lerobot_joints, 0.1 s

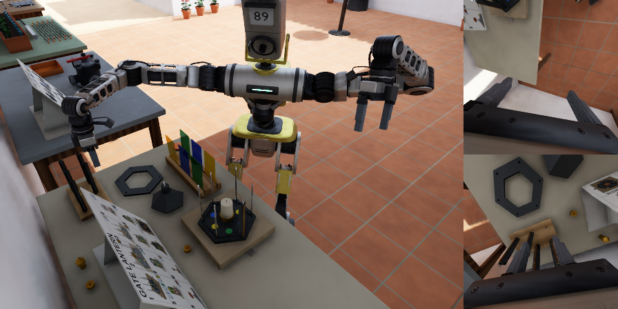R joints 118 75 -118 73 -82 91 -135, 425 -540 207, 0 1 -100, 75 66 1, 46. L joints 154 78 -110 119 -73 104 -94, 347 340 403, 39 0 -92, -65 71 -28, 110. Torso joints 357. Base. Camera 1136 116 873, -77 -18 -62, -21 98 -1
{"right_j1.pos": 118.3, "right_j2.pos": 74.6, "right_j3.pos": -118.5, "right_j4.pos": 72.9, "right_j5.pos": -82.4, "right_j6.pos": 91.1, "right_j7.pos": -134.6, "right_grip.pos": 42, "left_j1.pos": 154.0, "left_j2.pos": 78.0, "left_j3.pos": -109.9, "left_j4.pos": 118.5, "left_j5.pos": -72.6, "left_j6.pos": 103.9, "left_j7.pos": -94.0, "left_grip.pos": 100, "t1.pos": 356.5, "forward.pos": 0.0, "left.pos": 0.0, "turn_left.pos": 0.0}

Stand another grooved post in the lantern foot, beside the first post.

{"right_j1.pos": 116.4, "right_j2.pos": 74.4, "right_j3.pos": -117.6, "right_j4.pos": 63.6, "right_j5.pos": -83.0, "right_j6.pos": 91.1, "right_j7.pos": -150.5, "right_grip.pos": 42, "left_j1.pos": 154.0, "left_j2.pos": 78.0, "left_j3.pos": -109.9, "left_j4.pos": 118.5, "left_j5.pos": -72.6, "left_j6.pos": 103.9, "left_j7.pos": -94.0, "left_grip.pos": 100, "t1.pos": 356.5, "forward.pos": -0.2, "left.pos": 0.0, "turn_left.pos": 0.0}
